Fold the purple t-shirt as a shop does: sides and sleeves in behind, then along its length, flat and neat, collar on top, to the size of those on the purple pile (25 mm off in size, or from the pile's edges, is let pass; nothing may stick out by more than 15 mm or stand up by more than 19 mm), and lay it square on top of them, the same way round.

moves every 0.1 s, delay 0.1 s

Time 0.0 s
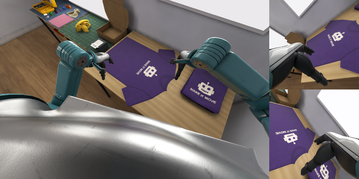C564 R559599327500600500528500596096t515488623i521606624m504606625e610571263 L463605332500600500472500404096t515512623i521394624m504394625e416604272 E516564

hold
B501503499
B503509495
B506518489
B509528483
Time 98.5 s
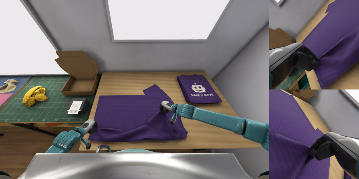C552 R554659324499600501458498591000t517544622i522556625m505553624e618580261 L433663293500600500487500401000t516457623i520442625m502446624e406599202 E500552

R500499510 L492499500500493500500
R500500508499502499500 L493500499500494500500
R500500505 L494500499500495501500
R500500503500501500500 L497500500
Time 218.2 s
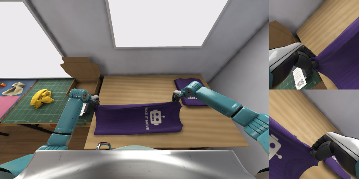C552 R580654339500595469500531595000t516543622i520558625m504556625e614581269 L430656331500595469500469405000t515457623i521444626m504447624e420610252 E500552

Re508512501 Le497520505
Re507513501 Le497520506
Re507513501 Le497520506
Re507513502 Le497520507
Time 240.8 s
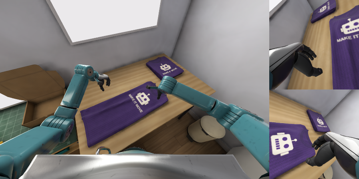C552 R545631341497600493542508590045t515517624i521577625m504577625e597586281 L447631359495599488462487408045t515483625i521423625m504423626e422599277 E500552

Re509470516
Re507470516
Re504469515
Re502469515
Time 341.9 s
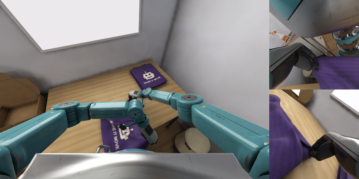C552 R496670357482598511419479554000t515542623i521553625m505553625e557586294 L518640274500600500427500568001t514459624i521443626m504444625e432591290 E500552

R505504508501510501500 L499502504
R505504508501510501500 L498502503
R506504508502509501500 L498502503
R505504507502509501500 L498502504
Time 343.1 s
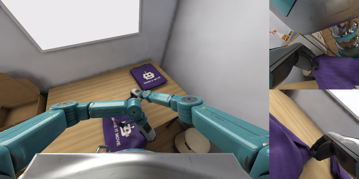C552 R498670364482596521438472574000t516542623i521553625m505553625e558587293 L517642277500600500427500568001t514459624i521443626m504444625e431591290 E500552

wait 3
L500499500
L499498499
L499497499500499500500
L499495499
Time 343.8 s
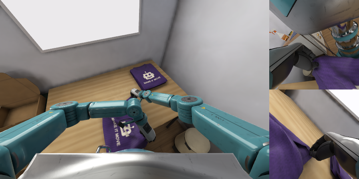C552 R498670364482596521438472574000t516542623i521554625m505553625e558587293 L516642277500600500427500568001t514459624i521443626m504444625e431590290 E500552

L499493498500498500500
L499492496500498500500
L498490496500497500500
L497488495500497500500
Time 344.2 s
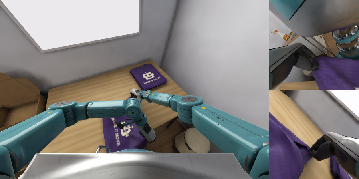C552 R498670364482596521438472574000t516542623i521554625m505553625e558587293 L516639276500600500425500567001t514459624i521443626m504444625e429590290 E500552

L496488495500497500500
L496488496500497500500
L495488497499496500500
L494488497499496500500
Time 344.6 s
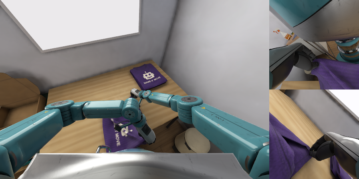C552 R498670364482596521438472574000t516542623i521554625m505553625e558587293 L515634274500600500422500563000t514459624i521444626m504444625e427589290 E500552

L494488497500497500500
L494489498500497500500
L493489499500496500500
L492489499500496500500
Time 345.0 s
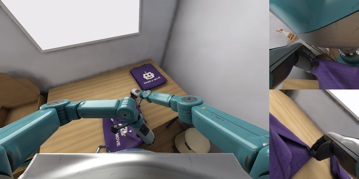C552 R498670364482596521438472574000t516542623i521554625m505553625e558587293 L512629272500600500419500559000t514459624i521444626m504444625e424588290 E500552

L492489499500496500500
L492490499499496500500
L491490500499496501500
L490490500500496501500
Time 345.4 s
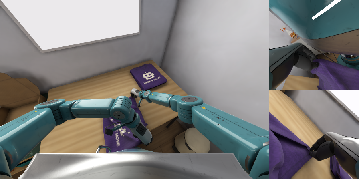C552 R498670364482596521438472574000t516542623i521554625m505553625e558587293 L509625271500600500416500554000t514459624i521444626m504444625e419587290 E500552

L490490501500496500500
L489490501500496500500
L489491502500496500500
L489491502500497500500
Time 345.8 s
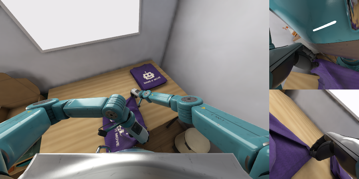C552 R498670364482596521438472574000t516542623i521554625m505553625e558587292 L504620271500600500413500549000t514459624i521444626m504444625e415585289 E500552

L490492502500497500500
L491494502500497500500
L493495502
L495496502499498500500
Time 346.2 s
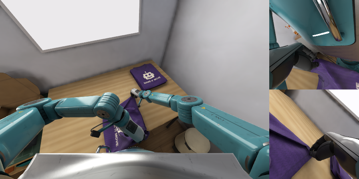C552 R498670364482596521438472574000t516542623i521554625m505553625e558587292 L500617272500600500411500545000t514459624i521444626m504444625e410583288 E500552

L496497502
L497499501
hold
hold
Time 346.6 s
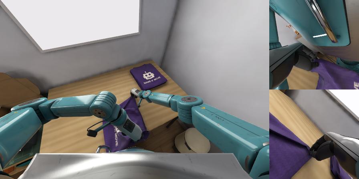C552 R498670364482596521438472574000t516542623i521554625m505553625e558587293 L498616273500600500410500543000t514459624i521444626m504444625e408582288 E500552

hold
hold
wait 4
L497499503500498500500t502490497i500507497
L494498506500496500500t503478490i499515493m501507496
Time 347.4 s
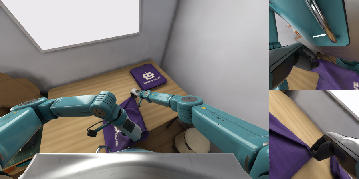C552 R498670364482596521438472574000t516542623i521554625m505553625e558587293 L498616272500600500410500543000t514459624i521444626m504444625e408582288 E500552

L489497511500494500500t506466481i498523488m501512493
L486495514500492500500t506464479i498525487m501513493
L484495516500491500500
L483495516500490500500
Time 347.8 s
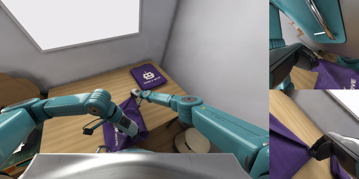C552 R498670364482596521438472574000t516542623i521554625m505553625e558587292 L494614276500600500406500535000t514457623i522444625m504444625e402580286 E500552

L483495517500490501500
L484496516500491501500
L488497512500493500500
L492498508500495500500
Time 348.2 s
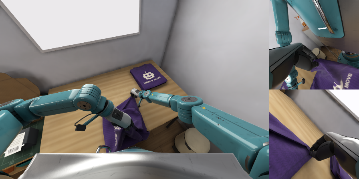C552 R498670364482596521438472574000t516542623i521554625m505553625e558587292 L487612283500600500402500522000t514457623i521444625m505444625e395576282 E500552

L496499505
hold
hold
L500500500
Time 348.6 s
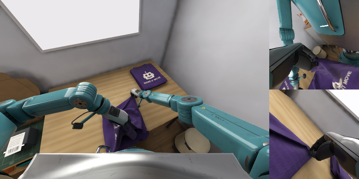C552 R498670364482596521438472574000t516542623i521554625m505553625e558587292 L485612285500600500402500518000t514457623i521444625m505444625e392575281 E500552

hold
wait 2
R503503500500501500500
R506503500 B500501502
R509503500500501499500 B500502505
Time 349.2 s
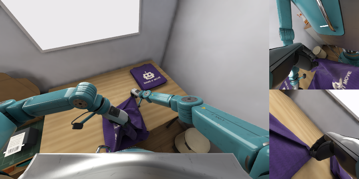C552 R499670364482596521439472574000t516542623i521554625m505553625e558587292 L485612285500600500402500518000t514457623i521444625m505444625e392575281 E500552

R512503500500502499500 B500503507
R515503500 B499504508
R518503501500502500500 B499505510
R520503500500503500500i500499500 B499506512
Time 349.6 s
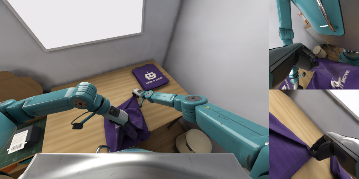C552 R503670364483596522440472575000t516543623i521554625m505553625e562586293 L485612285500600500402500518000t514457623i521444625m505444625e393575281 E500552

R523503500500503500500 B500507514
R526503500500503499500 B499507515
R528503499500504499500 B499508517
R531503499500504500500 B499509518
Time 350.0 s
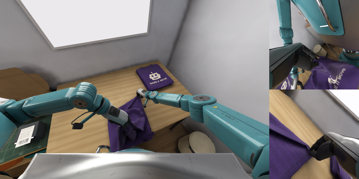C552 R513670364484596522444472578000t516543622i521554626m505553625e571586292 L485612285500600500402500518000t514457623i521444625m505444625e393575281 E500552

R532503498500504500500 B499509519
R534503498500505500500 B499510520
R536503497500505500500 B499510522
R537503496500505499500e526498492 B499511523
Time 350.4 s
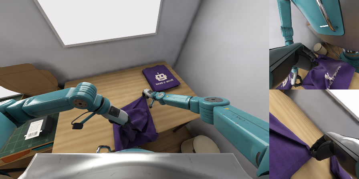C552 R526670363485596524449472581000t516543623i521554626m505553625e581586290 L485612285500600500402500518000t514457623i521444625m505444625e393575282 E500552

R538503495500505499500e525497492 B499511523
R539503495500505500500 B499511523
R539503494500505500500 B498511524
R539503493500506500500 B498512524
